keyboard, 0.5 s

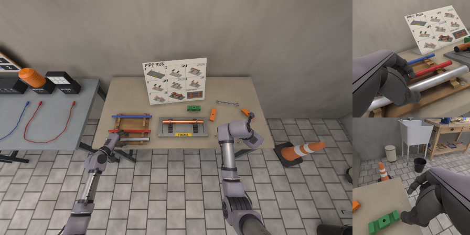R 414 701 246, 25 86 44, 77 10 -63, 26, tips 15 18 124, 23 75 126, 5 44 74, -11 41 66, -27 38 59. L -318 814 263, 41 84 34, 0 38 -93, 32, tips 15 -23 125, 23 -70 125, 5 -71 125, -11 -40 67, -27 -37 60. Base. Head 0 63. Camera 853, 0 89 45, 100 0 0

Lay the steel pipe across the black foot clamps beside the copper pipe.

R> x1 L> d2 f7 w2 x2 thumb 0 -2 0 index 0 2 -1 middle 0 2 0
